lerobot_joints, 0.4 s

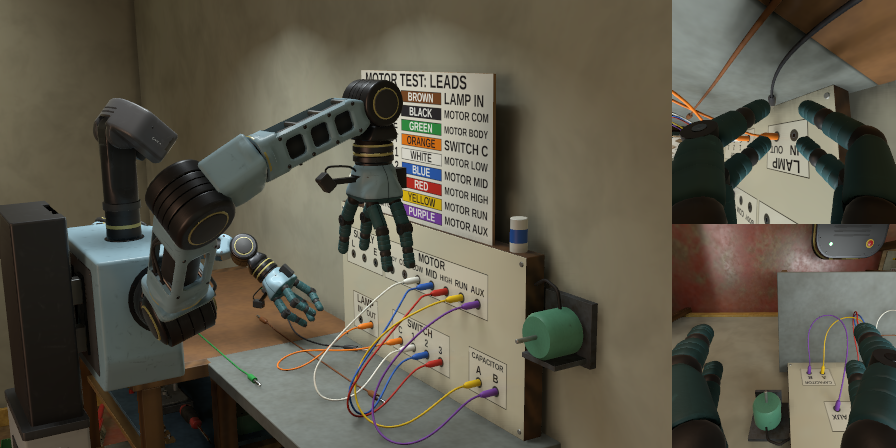R joints 18 136 4 93 -42 109 95, 320 -418 384, 0 0 -100, 0 100 0, 112, tips 19 -66 131, 19 66 131, -19 66 131, -19 -66 131. L joints 62 79 -72 105 114 -39 -133, 532 257 70, 47 -60 -64, 79 62 0, 22, tips 18 19 131, 19 -19 131, -19 -19 131, -19 19 131. Torso joints 623. Base. Camera -314 -1515 691, 45 87 -20, 88 -47 -3
{"right_j1.pos": 17.8, "right_j2.pos": 135.8, "right_j3.pos": 4.2, "right_j4.pos": 92.8, "right_j5.pos": -42.4, "right_j6.pos": 108.6, "right_j7.pos": 95.3, "right_grip.pos": 100, "right_thumb_x.pos": 18.6, "right_thumb_y.pos": -65.9, "right_thumb_z.pos": 131.1, "right_index_x.pos": 18.6, "right_index_y.pos": 65.7, "right_index_z.pos": 131.2, "right_middle_x.pos": -18.6, "right_middle_y.pos": 65.7, "right_middle_z.pos": 131.2, "right_ring_x.pos": -18.6, "right_ring_y.pos": -65.7, "right_ring_z.pos": 131.2, "left_j1.pos": 61.8, "left_j2.pos": 78.6, "left_j3.pos": -72.4, "left_j4.pos": 105.4, "left_j5.pos": 113.6, "left_j6.pos": -38.7, "left_j7.pos": -132.5, "left_grip.pos": 20, "left_thumb_x.pos": 18.2, "left_thumb_y.pos": 19.4, "left_thumb_z.pos": 130.7, "left_index_x.pos": 18.6, "left_index_y.pos": -19.0, "left_index_z.pos": 131.1, "left_middle_x.pos": -18.6, "left_middle_y.pos": -19.3, "left_middle_z.pos": 131.2, "left_ring_x.pos": -18.6, "left_ring_y.pos": 19.2, "left_ring_z.pos": 130.9, "t1.pos": 622.7, "forward.pos": 0.0, "left.pos": 0.0, "turn_left.pos": 0.0}

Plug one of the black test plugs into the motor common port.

{"right_j1.pos": 17.8, "right_j2.pos": 135.7, "right_j3.pos": 4.2, "right_j4.pos": 92.8, "right_j5.pos": -42.4, "right_j6.pos": 108.6, "right_j7.pos": 95.3, "right_grip.pos": 100, "right_thumb_x.pos": 18.6, "right_thumb_y.pos": -65.8, "right_thumb_z.pos": 131.2, "right_index_x.pos": 18.6, "right_index_y.pos": 65.7, "right_index_z.pos": 131.2, "right_middle_x.pos": -18.6, "right_middle_y.pos": 65.7, "right_middle_z.pos": 131.2, "right_ring_x.pos": -18.6, "right_ring_y.pos": -65.7, "right_ring_z.pos": 131.2, "left_j1.pos": 64.5, "left_j2.pos": 72.3, "left_j3.pos": -75.1, "left_j4.pos": 108.2, "left_j5.pos": 95.3, "left_j6.pos": -34.9, "left_j7.pos": -110.1, "left_grip.pos": 20, "left_thumb_x.pos": 18.2, "left_thumb_y.pos": 19.4, "left_thumb_z.pos": 130.7, "left_index_x.pos": 18.6, "left_index_y.pos": -20.0, "left_index_z.pos": 130.7, "left_middle_x.pos": -18.6, "left_middle_y.pos": -18.9, "left_middle_z.pos": 131.4, "left_ring_x.pos": -18.6, "left_ring_y.pos": 18.5, "left_ring_z.pos": 131.1, "t1.pos": 622.7, "forward.pos": 0.1, "left.pos": 0.0, "turn_left.pos": 0.0}
